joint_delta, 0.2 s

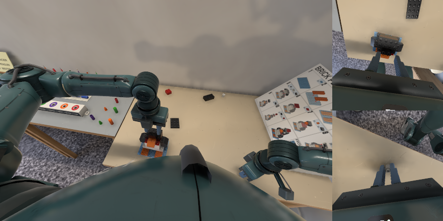R joints 83 68 -126 129 58 -61 -143, 283 -277 21, 1 0 -100, -55 83 -1, 15. L joints 77 38 -87 124 78 -91 82, 341 106 149, 0 0 -100, -6 -100 0, 39. Torso joints 397. Base. Head 10 50. Camera 105 13 561, 63 11 -76, 17 -99 0

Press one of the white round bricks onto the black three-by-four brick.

R503503501503503497498485 B500500500
